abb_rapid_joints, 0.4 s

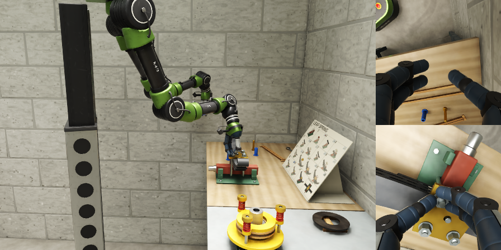R joints -25 18 75 -37 -101 -81, 542 -70 982, -1 5 -100, -19 98 5, 4, tips 0 -11 144, 12 6 145, -12 15 147. L joints 24 24 81 -18 -71 -151, 604 482 1068, -2 -3 -100, 61 79 -3, 25, tips 0 22 146, 12 -21 146, -12 -21 146. Torso joints 830. Base. Camera -45 -1309 1435, 28 93 -23, 96 -28 1
T_ROB_R: MoveAbsJ [-24.9,17.9,75.4,-36.7,-100.8,-80.9], vmax, fine, tool0;
T_ROB_R: g_MoveTo 3.9;
T_ROB_R: Set_thumb [0.0,-10.6,143.8];
T_ROB_R: Set_index [11.5,5.6,144.9];
T_ROB_R: Set_middle [-11.5,15.3,146.9];
T_ROB_L: MoveAbsJ [23.6,23.9,80.8,-18.0,-70.8,-150.7], vmax, fine, tool0;
T_ROB_L: g_MoveTo 25.4;
T_ROB_L: Set_thumb [0.0,21.6,145.5];
T_ROB_L: Set_index [11.5,-20.6,146.3];
T_ROB_L: Set_middle [-11.5,-21.0,146.4];
Set_torso [830.1];
Set_base [0.0,0.0,0.0];

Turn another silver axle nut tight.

T_ROB_R: MoveAbsJ [-25.2,18.2,74.9,-37.3,-101.1,-80.2], vmax, fine, tool0;
T_ROB_R: g_MoveTo 14.8;
T_ROB_R: Set_thumb [0.0,-17.5,144.2];
T_ROB_R: Set_index [11.5,14.7,145.6];
T_ROB_R: Set_middle [-11.5,21.9,147.0];
T_ROB_L: Set_thumb [0.0,21.7,145.2];
T_ROB_L: Set_index [11.5,-20.5,146.3];
T_ROB_L: Set_middle [-11.5,-21.3,146.4];
